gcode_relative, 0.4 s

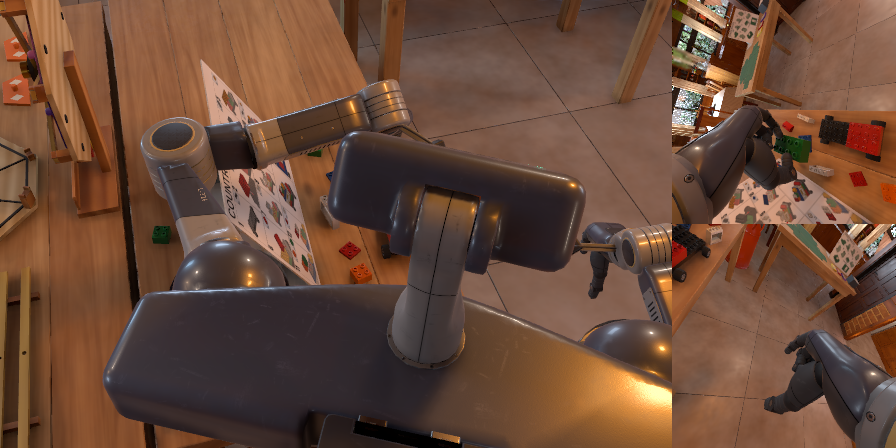R 520 -261 113, 0 0 -100, 99 17 0, 54, tips 15 -1 124, 15 94 125, 6 44 74, -10 40 66, -21 39 60. L 607 135 236, 8 30 -95, -96 28 1, 15, tips 17 -27 107, 17 -68 108, 6 -45 63, -11 -43 56, -22 -42 51. Base. Camera -304 0 1129, 62 15 -77, 23 -97 0

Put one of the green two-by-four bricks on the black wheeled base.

T1 G91 G1 X0.0 Y0.0 Z0.0 A0.0 B0.0 C0.0 S55.2
T2 G91 G1 X27.1 Y-11.3 Z-91.4 A-0.1 B0.2 C-2.1 S0.0
T2 M100 (thumb) -1.2 0.8 0.1
